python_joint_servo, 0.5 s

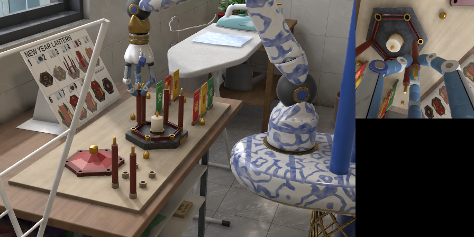R joints -13 23 -22 93 9 66 0, 525 -33 173, 0 1 -100, 98 -20 -1, 11, tips 0 -13 146, 12 7 146, -12 7 147. Torso joints 466. Base. Camera 187 1442 671, 14 -92 -36, -99 -16 3
arm.servo_j([-0.219, 0.397, -0.381, 1.623, 0.163, 1.158, -0.002])
arm.gripper.move(0.011)
arm.move_thumb(0.000, -0.013, 0.146)
arm.move_index(0.012, 0.007, 0.146)
arm.move_middle(-0.012, 0.007, 0.147)
torso.move(0.466)
base.move(0.000, 0.000, 0.000)

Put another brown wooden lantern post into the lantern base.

arm.servo_j([-0.214, 0.404, -0.381, 1.619, 0.166, 1.155, -0.007])
arm.gripper.move(0.000)
arm.move_thumb(0.000, -0.004, 0.142)
arm.move_index(0.001, 0.001, 0.140)
arm.move_middle(-0.001, 0.001, 0.140)
